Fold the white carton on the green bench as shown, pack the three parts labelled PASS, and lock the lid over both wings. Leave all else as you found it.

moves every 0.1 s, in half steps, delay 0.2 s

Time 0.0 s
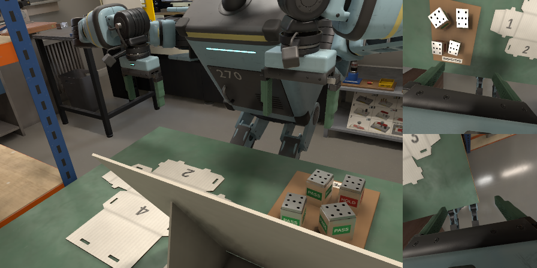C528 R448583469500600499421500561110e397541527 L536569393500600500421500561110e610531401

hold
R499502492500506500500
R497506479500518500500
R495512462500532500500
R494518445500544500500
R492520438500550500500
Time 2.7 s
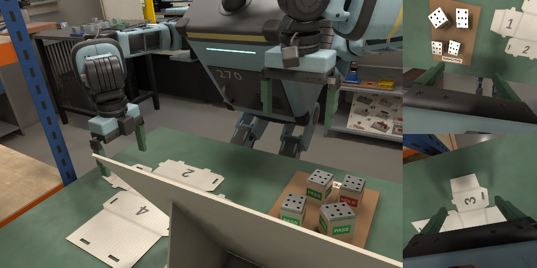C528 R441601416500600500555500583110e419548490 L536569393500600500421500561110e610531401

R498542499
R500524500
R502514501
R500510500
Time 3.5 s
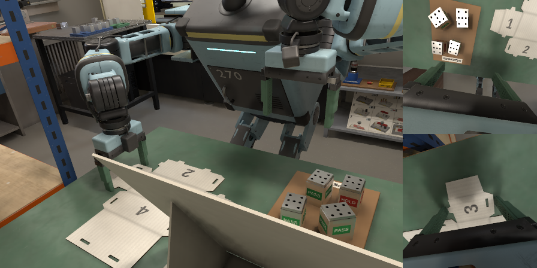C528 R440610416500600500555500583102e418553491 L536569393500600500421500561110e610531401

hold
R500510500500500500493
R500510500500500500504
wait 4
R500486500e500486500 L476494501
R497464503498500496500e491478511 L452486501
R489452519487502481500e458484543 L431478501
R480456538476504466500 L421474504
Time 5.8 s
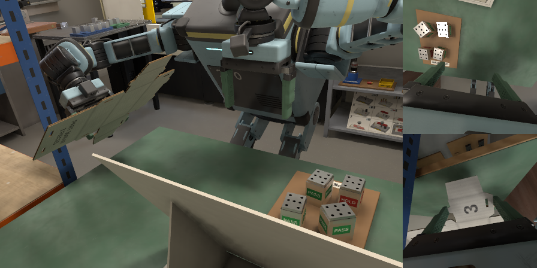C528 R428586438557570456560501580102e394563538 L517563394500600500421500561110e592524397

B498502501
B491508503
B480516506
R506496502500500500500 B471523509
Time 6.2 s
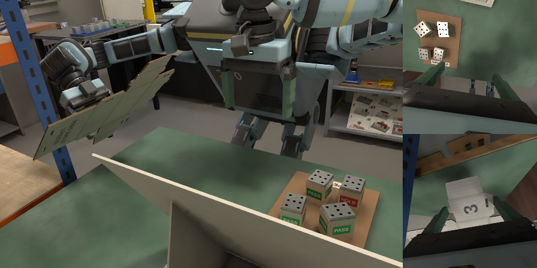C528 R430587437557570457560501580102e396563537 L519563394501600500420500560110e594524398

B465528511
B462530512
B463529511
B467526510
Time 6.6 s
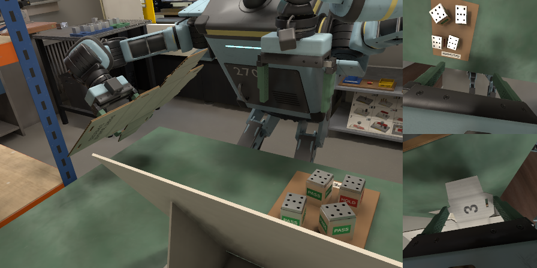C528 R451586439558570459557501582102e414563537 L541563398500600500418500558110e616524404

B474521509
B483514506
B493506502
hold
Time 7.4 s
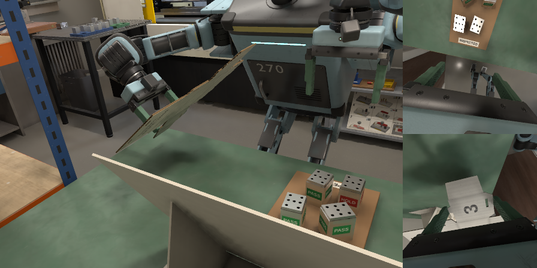C528 R468586440560570460555500583102e429563538 L559563402500600500417500556110e634524410

hold
hold
R479502503 L476490501505500507500
R459506502 L448478503510500513460
R438518487 L418464504515500523460
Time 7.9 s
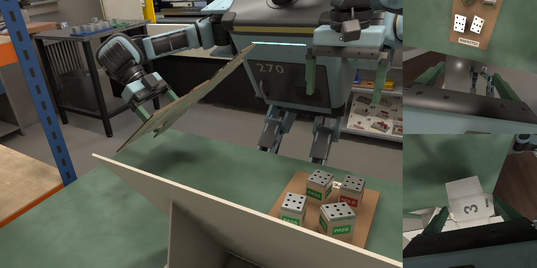C528 R468586440559570460555501583102e429563538 L559563402500600501417499556110e633524410

R432532466 L397456504519500530460
R446542452 L387452504521500531460e434492494
R466544447 L384450504521500534464e432492497
R482536459 L385446505521500534500
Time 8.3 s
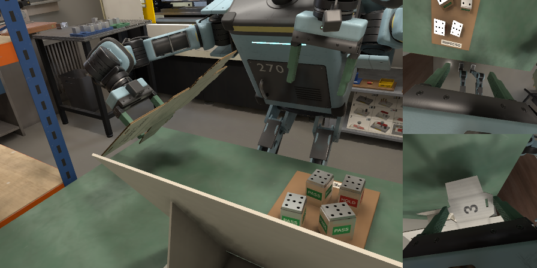C528 R455591436560569460555500583102e430566533 L540555403482598513419478554073e621523408

R494526474 L387446504521498534500
R498512487 L387446504520498532500
L388448505520500532500
L394450504520500532500
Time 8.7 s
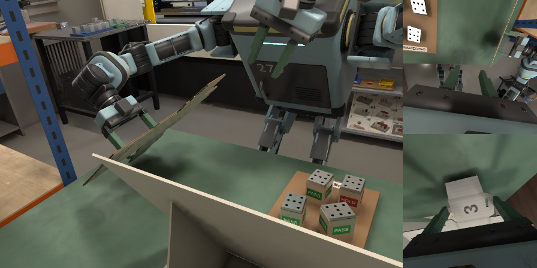C528 R451598429560570460555500583102e433568526 L516543404459587528427451548044e605523409

L407456502518498528500e433504514
L433468501512498520500
L460480500507500514500
L482490500
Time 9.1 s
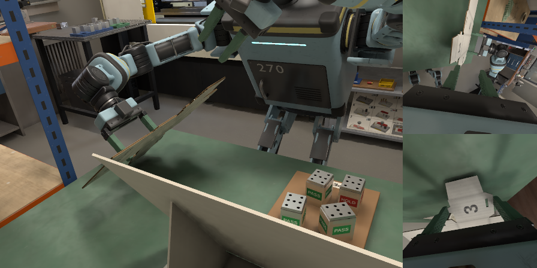C528 R451598429560570460555500583102e433568526 L494532405442572539440431540044e590524411

hold
hold
hold
L512510492502498501500
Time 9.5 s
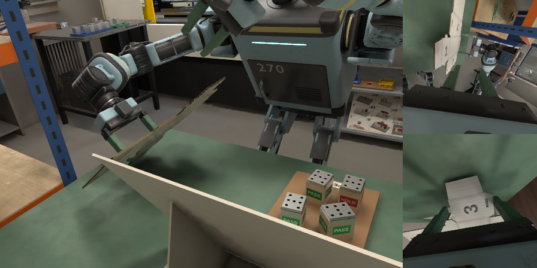C528 R451598429560570460555500583102e433568526 L491531405440569540443427538044e588525412

L527520484503498503500
L543532474503500505500
L549542471503500505480
L539558476
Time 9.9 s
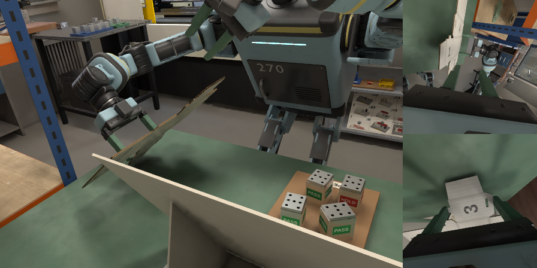C528 R451598429560570460555500583102e433568526 L494533403438567541444426537044e594528409

L520568488
L492564506500502500500e514526493
L469554521e491522498
L458546528e479520500
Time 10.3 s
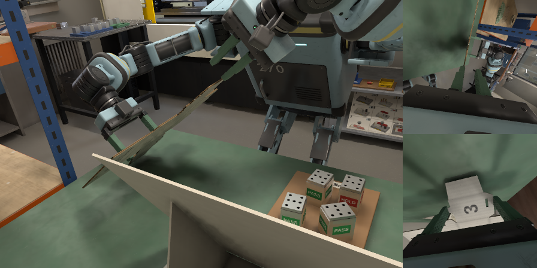C528 R452598429560570460555500583102e433568526 L501546399437566541445425536024e602536405

L461540527e476516501
L473528519e486512501
L484518510e490504502
L492506504e497504500
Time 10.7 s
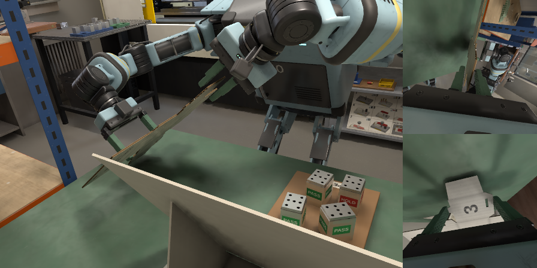C528 R451598429560570460555500583102e433568526 L492557405437566542445425536024e597540405

L499502502e502502501
hold
L500498500500500500476
L500500500
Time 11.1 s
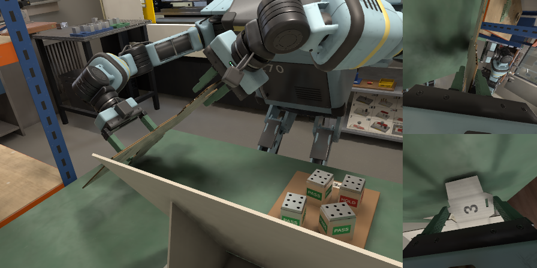C528 R451598429560570460555500583102e433568526 L491558405437566542445425536024e597540405

hold
hold
hold
hold
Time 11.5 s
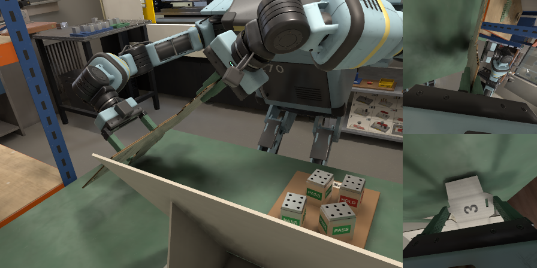C528 R451598429560570460555500583102e433568526 L491558405437566542445425536002e597540405

R500500500500500500510
hold
hold
hold
R495490503
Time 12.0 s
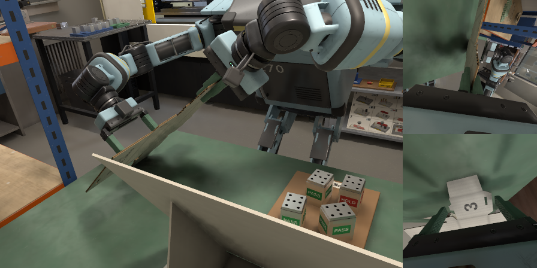C528 R451598429560570460555500583110e433568526 L491558405437566542445425536002e597540405

R485470511
R486460514495496503460 L500510500497500497500
R499466510488488508460 L500528500492500488500
R513480506481478516460 L500552500485500477500
R524494502475470521460 L501576498477500465500
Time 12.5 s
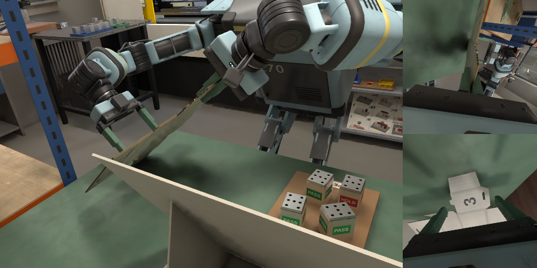C528 R449592431559570459553504585103e432565528 L491559405439568541444426538002e596540405

R531504500469466524460e497500510 L504586498474500460500
R535508499469466524460e498504509 L504582498472500458500
R537506497469466524460 L505578497472500458500
R538510498469466524460 L507576495472500458500
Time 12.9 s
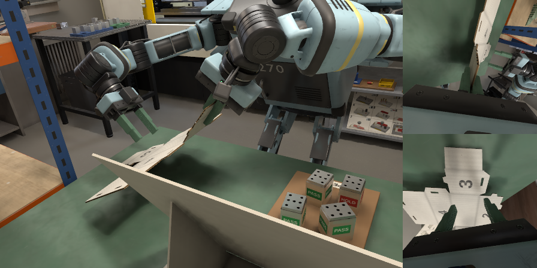C528 R455591431557571459531528591048e431566530 L492575405458587528428450548002e587537409

R538510498469466524500 L507572495473502461500
R538508498469468524500 L505564497476502464500e436496532
R539506497469466524500 L505552497479500469500
R538508498469466524500 L504532498486500480500
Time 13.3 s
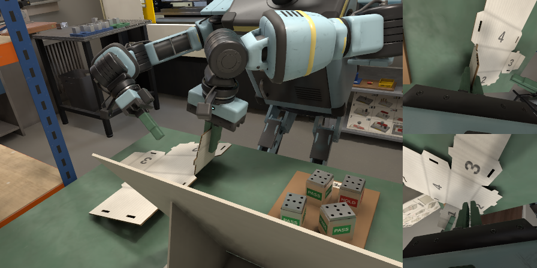C528 R463593430554572456500552586000e432568531 L493591404486599509418484555002e574536415

R538510498469466524500 L504518498493500489500
R538508498469466524500 L501508498
R539508497469466524500 L500502500498500499500
R539506497469468524500e501504498
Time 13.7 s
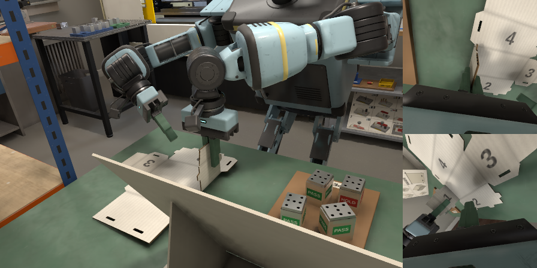C528 R472595430552571453469567567000e432571531 L494598403500600500417499555002e569537418

R538506498469468524500
R535506499471470522500
R528506498477476517500
R518504500487484512500
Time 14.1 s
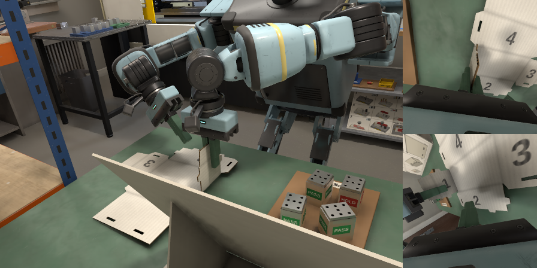C528 R480596429551570450442571540000e433573530 L494598403500600500417500555002e569537418

R510502501493492505500
hold
R500500500500500500500
hold
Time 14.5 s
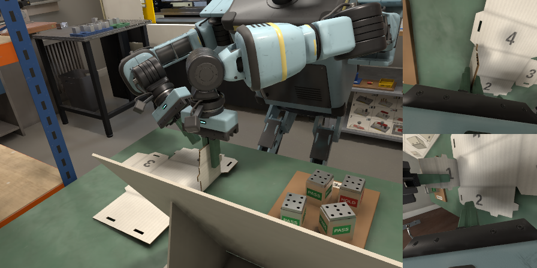C528 R484597429551569449433569527000e433574530 L494598403500600500417500555002e569537418

hold
R522506505488496505500 L500504500
R543512511477492509500 L500506500
R552516516471490509500 L500506500
R552514516471490509500 L500504500
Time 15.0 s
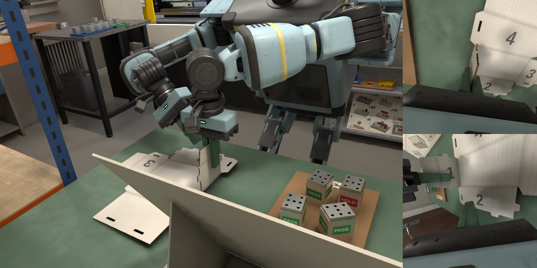C528 R487598430550567446431569522000e433576532 L494598403500600500417500555002e569537418

R552514516471492509500 L500506500
R551512514472492511500 L500506500
R552512516471490512500 L500506500
R551512511472492511500e508526506 L500502500
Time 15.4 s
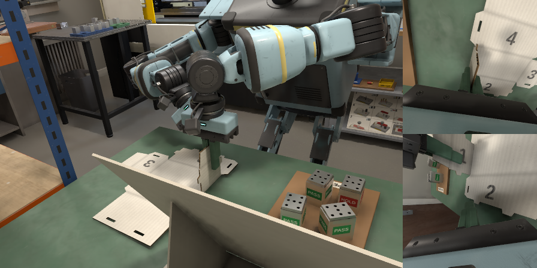C528 R498601433549558435424565502000e434582535 L494599403500600500417500555002e569538417

R533516499483494504500 L500482500
R516516485494498500500 L500460500
R505516478 L500450500
R502516476 L500454500
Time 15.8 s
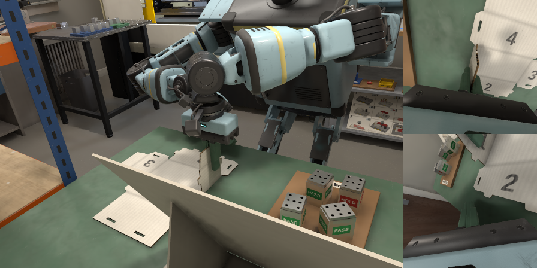C528 R507605433549551429421560488000e436586535 L494596403500600500417500555002e569536418

R489512467 L500470500
R480504462 L500492500
R482490472 L500518500
R490476487 L500534503
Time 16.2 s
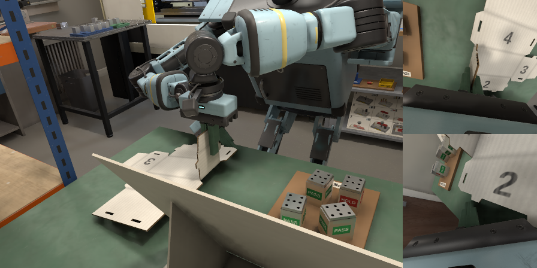C528 R505607427549551429421560489000e438587530 L494589403500600500417500555002e569533418

R493478489 L501542508
R493488486 L499542510
R491492482 L499538507
R488488480 L499532507
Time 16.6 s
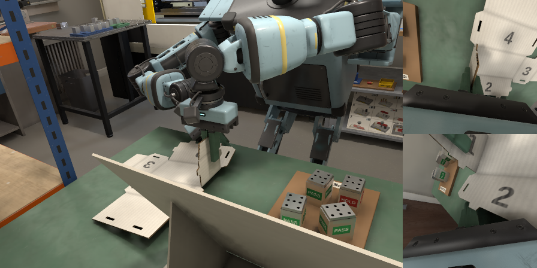C528 R503604424548552429420560489000e437585529 L494595402500600498416501555002e569536418

R485484477 L500522506
R482482474 L500516506
R479484472
R478490473
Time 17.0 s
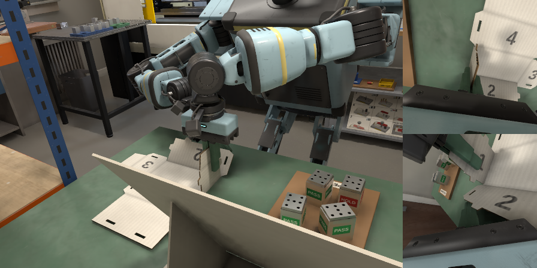C528 R502601420548552429420559489000e437582526 L494600402499600499416500554002e569539417

R476496472e502490488
R475500471
R476504472
R478508476
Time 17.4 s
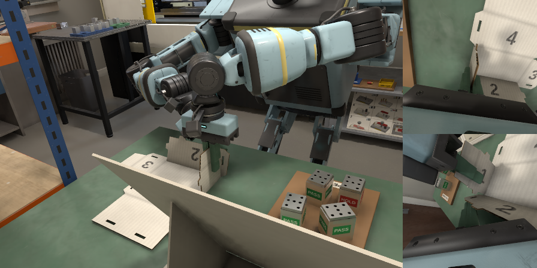C528 R498597414549552430420559488000e438580522 L494600402499600499416500554002e569539417

R486510486
hold
R491508495
hold
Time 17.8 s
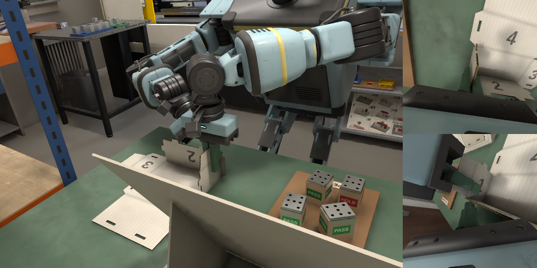C528 R496598412549551429420559488000e439580521 L494600402499600500416500554002e569539417

R491508498
R494508513
R493508530501502498500 L502508507501504498500
R485508545507508495500 L506496502501506498500
R477508552515514492500 L510482498500510497500
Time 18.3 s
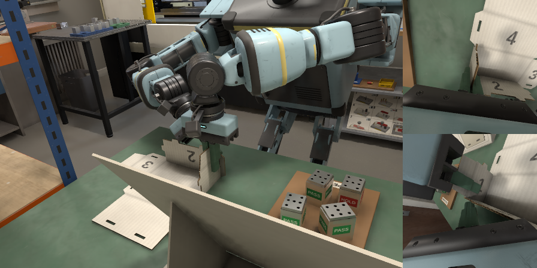C528 R496598414549551429420559488000e438580523 L493600403499600500416499555002e569539417

R476506550520514488500 L514472496498510499500
R480504546522514487500 L515470495500508500500
R485506542522516487500 L521472491500508500500
R491506542522516487500 L523476491500508500500
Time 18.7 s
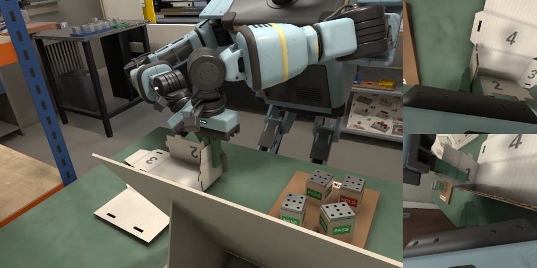C528 R491599424546556431423564502000e434579532 L496596403500600500420500560002e571536416

R494504544520514488500e487486528 L526478491500510500500e526478491
R497504544522514487500e488484527 L529478491500510500500
R499506541522514487500 L529482491500508500500
R500508537520514488500 L528484489500508500500
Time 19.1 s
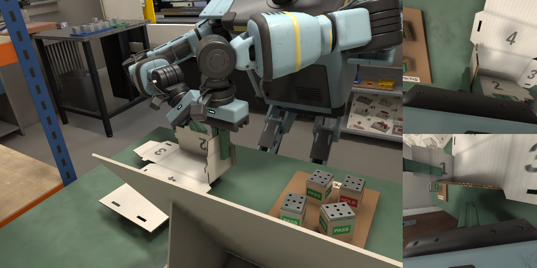C528 R490600435544563436433570524000e431576539 L502590400500600500425500566002e577532414

R493512536518512489500 L528488489500508500500
R483516538518512489500 L526488491500508500500
R473520538518510489500 L522490493500508500500
R465524536516508487500 L518492494500508500500
